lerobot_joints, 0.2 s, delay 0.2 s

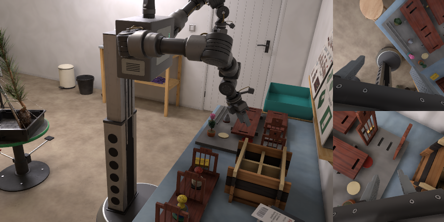R joints 97 16 -121 104 -47 -28 -42, 581 -86 177, 48 17 -86, 55 -82 14, 45. L joints 150 54 -125 136 -79 33 -166, 360 360 425, 0 0 -100, 50 -87 0, 110. Torso joints 885. Base. Camera 564 -1322 732, -27 88 -40, 95 31 4
{"right_j1.pos": 96.8, "right_j2.pos": 15.6, "right_j3.pos": -121.2, "right_j4.pos": 104.5, "right_j5.pos": -47.5, "right_j6.pos": -28.3, "right_j7.pos": -42.3, "right_grip.pos": 41, "left_j1.pos": 149.7, "left_j2.pos": 54.5, "left_j3.pos": -125.4, "left_j4.pos": 135.7, "left_j5.pos": -78.6, "left_j6.pos": 33.4, "left_j7.pos": -166.0, "left_grip.pos": 100, "t1.pos": 884.9, "forward.pos": 0.0, "left.pos": 0.0, "turn_left.pos": 0.0}

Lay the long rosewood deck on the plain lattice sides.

{"right_j1.pos": 88.2, "right_j2.pos": 13.9, "right_j3.pos": -124.7, "right_j4.pos": 92.4, "right_j5.pos": -25.9, "right_j6.pos": -23.2, "right_j7.pos": -72.6, "right_grip.pos": 41, "left_j1.pos": 149.3, "left_j2.pos": 54.6, "left_j3.pos": -125.5, "left_j4.pos": 135.8, "left_j5.pos": -78.5, "left_j6.pos": 33.0, "left_j7.pos": -165.9, "left_grip.pos": 100, "t1.pos": 887.4, "forward.pos": 0.0, "left.pos": 0.0, "turn_left.pos": 0.0}
